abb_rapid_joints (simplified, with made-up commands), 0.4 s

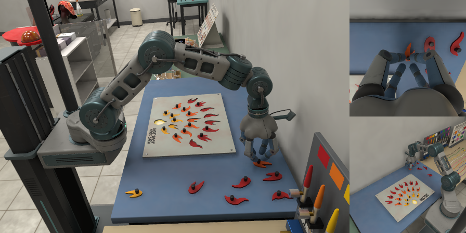R joints 44 -41 41 77 0 57 132, 668 -147 44, 9 0 -100, -71 -71 -6, 21, tips 0 -20 157, 20 0 157, 0 20 158, -20 0 158. Torso joints 581. Base. Camera 459 -831 642, -7 84 -53, 100 2 -9
MoveAbsJ [44.3,-40.6,40.8,77.4,-0.2,56.9,131.6], v10, fine, tool0;
g_MoveTo 21.4;
Set_thumb [0.0,-20.0,157.5];
Set_index [20.0,0.0,157.2];
Set_middle [0.0,20.4,157.7];
Set_ring [-20.3,0.0,157.5];
Set_torso [581.4];
Set_base [0.0,0.0,0.0];

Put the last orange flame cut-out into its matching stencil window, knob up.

MoveAbsJ [44.6,-40.8,41.8,78.6,-0.2,54.7,131.6], v40, fine, tool0;
g_MoveTo 21.3;
Set_thumb [0.0,-19.9,157.5];
Set_index [20.5,0.0,157.3];
Set_middle [0.0,20.8,157.4];
Set_ring [-20.2,0.0,157.3];
